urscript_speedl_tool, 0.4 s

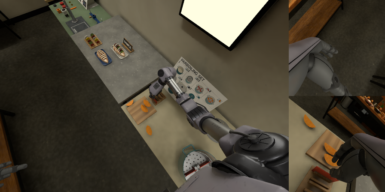R 83 814 363, -1 100 1, -80 0 -60, 14, tips 15 32 124, 22 61 125, 5 61 125, -11 40 66, -27 38 60. L -468 487 -63, 40 86 32, 90 -44 6, 96, tips 15 12 123, 26 -105 124, 5 -106 125, -16 -106 122, -40 -102 103. Base. Head -35 66. Camera 933, 0 91 41, 100 0 0

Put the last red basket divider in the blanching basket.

speedl(in_tool([-0.002, 0.001, 0.019, -0.01, 0.01, -0.01]), a=5) # right
rq_move(217) # right
set_thumb([0.000, 0.000, 0.000]) # right
set_index([0.000, 0.000, 0.000]) # right
set_middle([0.000, 0.000, 0.000]) # right
set_ring([0.000, 0.000, 0.000]) # right
set_little([0.000, 0.000, 0.000]) # right
speedl(in_tool([0.000, 0.000, 0.000, 0.00, 0.00, 0.00]), a=5) # left
rq_move(0) # left
set_thumb([0.000, 0.000, 0.000]) # left
set_index([0.000, 0.000, 0.000]) # left
set_middle([0.000, 0.000, 0.000]) # left
set_ring([0.000, 0.000, 0.000]) # left
set_little([0.000, 0.000, 0.000]) # left
set_base([0.000, 0.000, 0.000])
set_head([0.00, 0.00])
